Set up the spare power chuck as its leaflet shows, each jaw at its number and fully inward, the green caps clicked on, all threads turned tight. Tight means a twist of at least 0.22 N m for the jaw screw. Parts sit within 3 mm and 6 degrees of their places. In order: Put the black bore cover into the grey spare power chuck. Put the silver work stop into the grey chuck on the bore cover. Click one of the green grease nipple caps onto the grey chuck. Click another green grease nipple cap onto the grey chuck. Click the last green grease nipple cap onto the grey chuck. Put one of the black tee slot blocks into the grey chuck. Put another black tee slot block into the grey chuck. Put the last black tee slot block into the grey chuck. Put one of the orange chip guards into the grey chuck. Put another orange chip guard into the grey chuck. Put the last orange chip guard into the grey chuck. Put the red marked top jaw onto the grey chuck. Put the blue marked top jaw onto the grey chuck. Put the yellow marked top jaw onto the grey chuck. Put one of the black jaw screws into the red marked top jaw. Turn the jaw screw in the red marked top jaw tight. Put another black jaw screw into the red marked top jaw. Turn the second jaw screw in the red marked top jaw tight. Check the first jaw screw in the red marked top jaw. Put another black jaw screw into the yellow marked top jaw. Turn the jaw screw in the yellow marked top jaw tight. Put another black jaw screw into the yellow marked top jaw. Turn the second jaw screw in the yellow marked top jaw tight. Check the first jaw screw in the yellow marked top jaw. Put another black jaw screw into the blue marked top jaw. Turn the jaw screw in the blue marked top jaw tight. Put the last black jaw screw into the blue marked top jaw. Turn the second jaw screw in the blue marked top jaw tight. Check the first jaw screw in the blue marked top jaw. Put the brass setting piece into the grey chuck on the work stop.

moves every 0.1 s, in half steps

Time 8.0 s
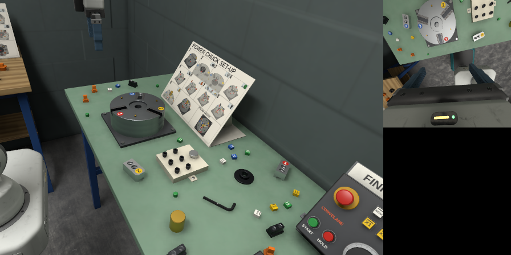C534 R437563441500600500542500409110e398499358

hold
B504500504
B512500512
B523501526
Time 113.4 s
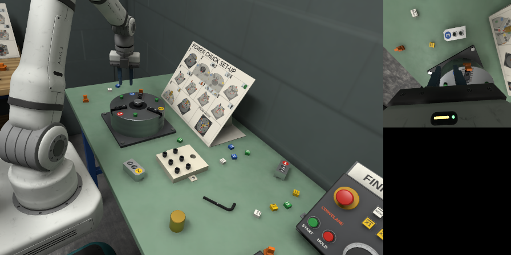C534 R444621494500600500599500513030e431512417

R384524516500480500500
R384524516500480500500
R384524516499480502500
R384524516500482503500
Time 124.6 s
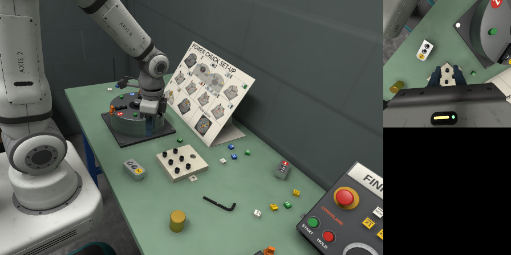C534 R484622415499600501512499599030e429500374

R591510416498556499500
R591510416498558499500
R591510416498558499500
R591510416497558500500
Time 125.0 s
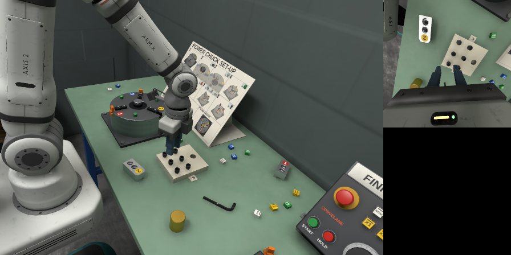C534 R503624397499600501552499585030e440501375

R591510416497558500500
R591510416498558499500
R591510416497556498500
R591510416498556499500
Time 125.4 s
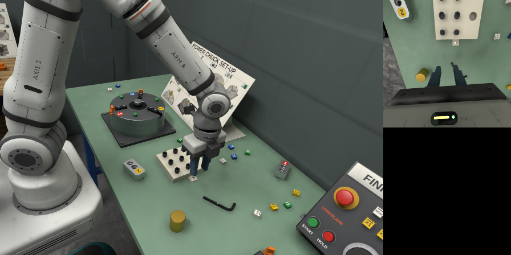C534 R522625379500600501583500556030e454505372

R591512419498554499500
R590512418498552499500
R590510418498548499500
R590510418498546499500
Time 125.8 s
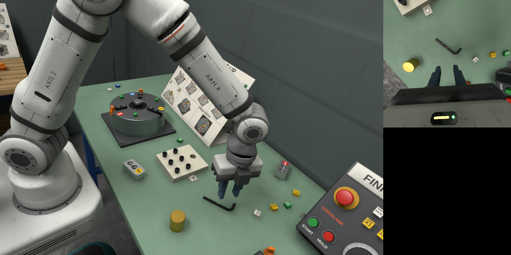C534 R542628362500600501598500520030e469511366

R590510418498544499500
R590510418500540500500
R586514423500534500500
R576518430498528499500
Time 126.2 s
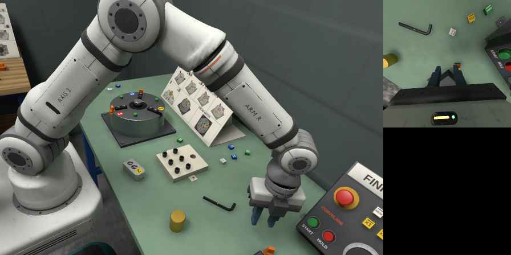C534 R561630344499600501600501490030e484522358

R549530454498518499500
R520540480498510499500
R505528497
R502510501
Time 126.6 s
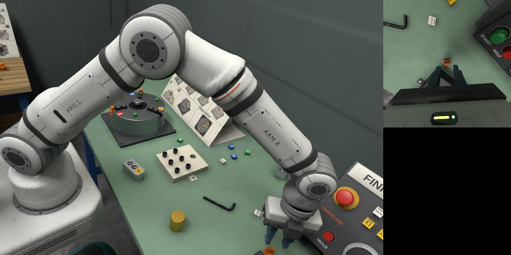C534 R568637338500600500598500481030e491528354

R499500502
hold
hold
hold
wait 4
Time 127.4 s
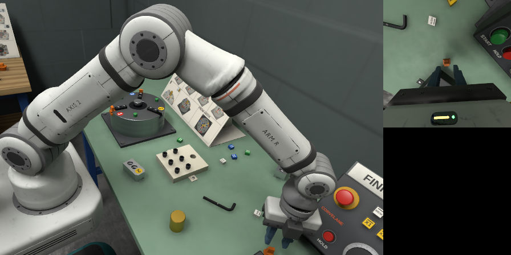C534 R567637338500600500598500481030e491528354

R498520499500502500500
R498540499500504500500
R498546499
R500538500
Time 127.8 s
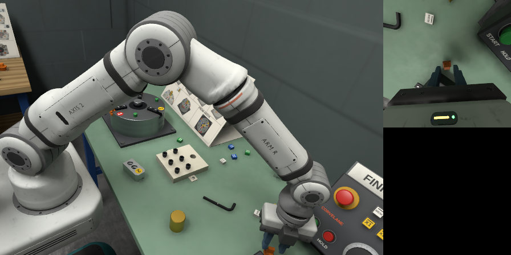C534 R567643338500600500598500479030e493531354

R500520500
R500508500
hold
hold
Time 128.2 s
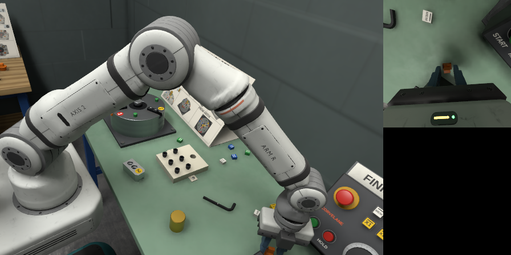C534 R567646338500600500598500479030e494532354

R500498500501500498470
hold
hold
hold
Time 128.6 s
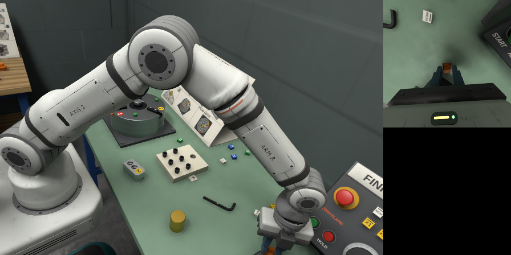C534 R567646338501600500598499479020e494532353

hold
hold
hold
hold
R499472502500504500500
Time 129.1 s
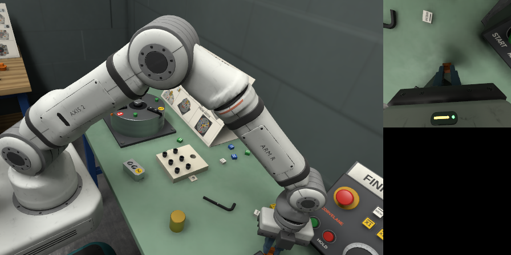C534 R567646338500600500598500479014e494532353

R495444506500508500500
R481426528500516500500
R464426553502524501500
R450446577500532503500
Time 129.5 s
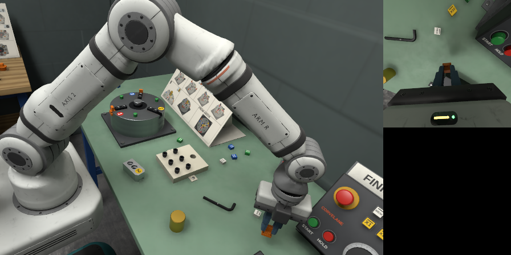C534 R562631346501600500594499465014e486523357

R440470590502536501500
R438484596500540500500
R435484596500544500500
R435484596502546501500
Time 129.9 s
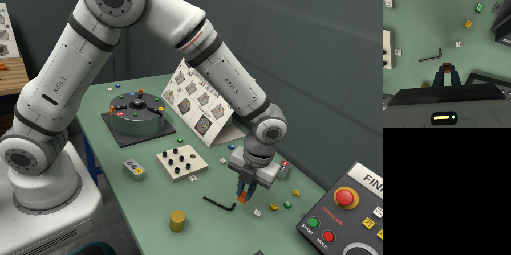C534 R548627367501600500578499438014e474514367

R436484597502548501500
R436486597502550501500
R436486597502550501500
R435484596502552501500
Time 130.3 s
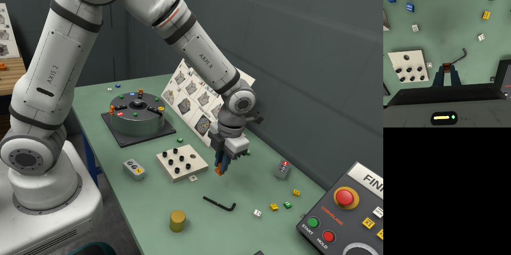C534 R534623388501600500550499413014e463508375

R435484596502552501500
R436484597503552500500
R436484597503552500500
R436484597502550501500
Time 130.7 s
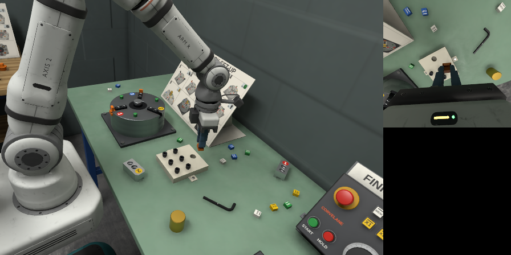C534 R520620409501600500513500401014e452505380

R435486599502548501500
R435486599502548501500
R436484597502546501500
R436484597502540501500
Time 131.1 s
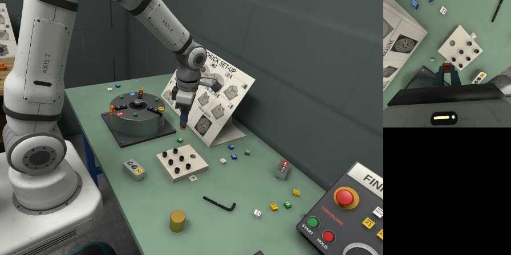C534 R506617430501600499478500402014e446504385

R436484597502538501500
R438486596502534501500
R444490588502528501500
R462508562502518501500
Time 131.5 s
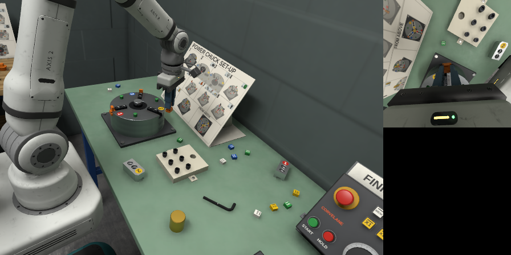C534 R493615449501600499456500410014e442504391

R480526532502510501500
R493522512502506501500
hold
hold
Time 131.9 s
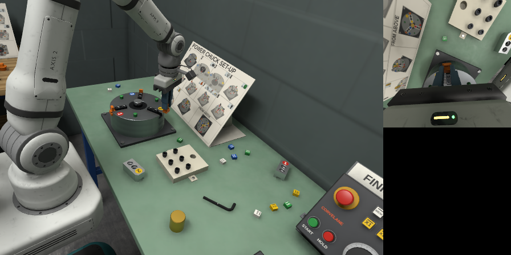C534 R492618451500600500453500412014e443505394

hold
hold
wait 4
R499512502
R498524503
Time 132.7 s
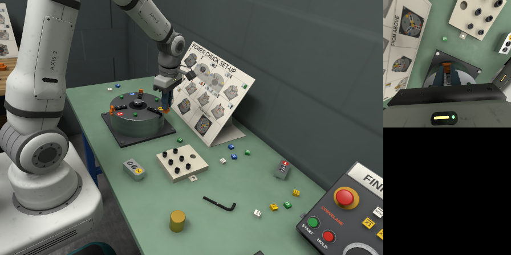C534 R492619451500600500453500412014e443505395

R498532503
R499532502
R500526500
R497516500
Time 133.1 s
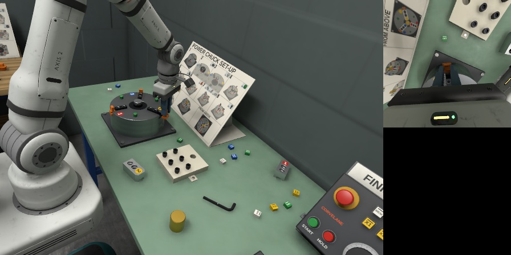C534 R491626452500600500453500412014e446507398

R493510502
R492504504
R491502505
R491500505
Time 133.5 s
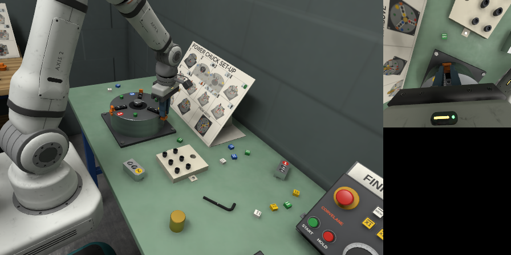C534 R490627453500600500453500412014e446507399

R489500504
R491498505
hold
hold
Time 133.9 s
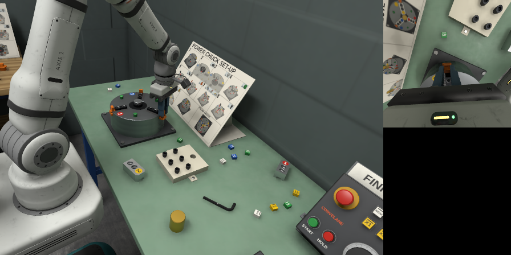C534 R489627453501600499453500412014e445507399

R501498498502498501500
R507498495
hold
R502500501
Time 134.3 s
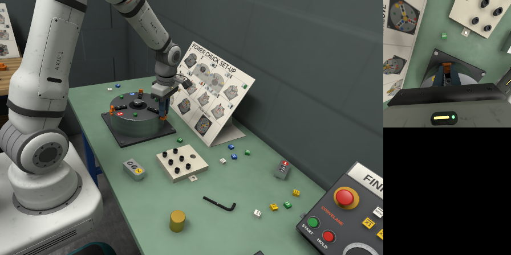C534 R490627453500600500454500411014e445507398

R495500503
R493500502
R493500502
R493500505
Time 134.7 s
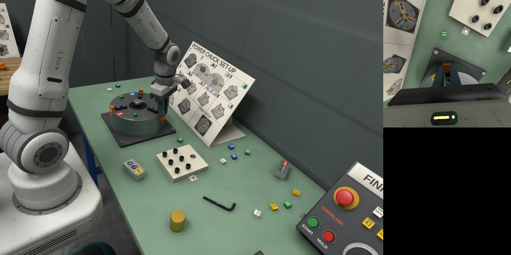C534 R488627453500600500454500411014e445507399

hold
hold
R500498500
hold
R499498502
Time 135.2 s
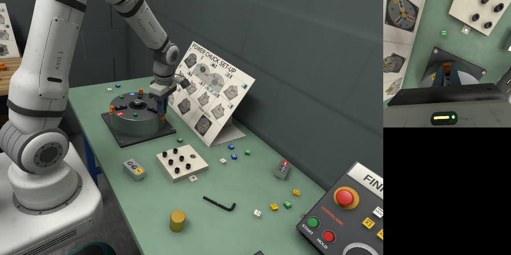C534 R488627454500600500454500411014e445507399

R493498505
R487498507
R489498507
hold
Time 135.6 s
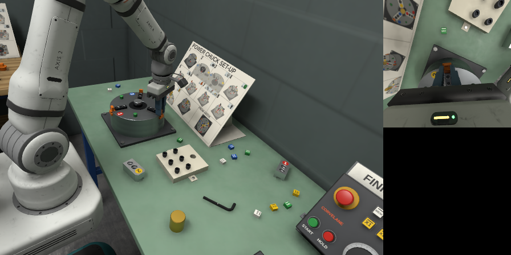C534 R486627455500600500454500411014e444507399

hold
R499498502500500500512
hold
hold
hold
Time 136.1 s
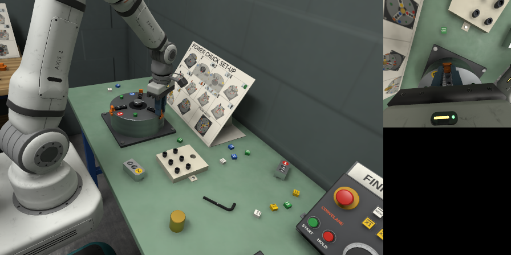C534 R486627455500600499454500411023e444507399

hold
hold
hold
hold
R501474498
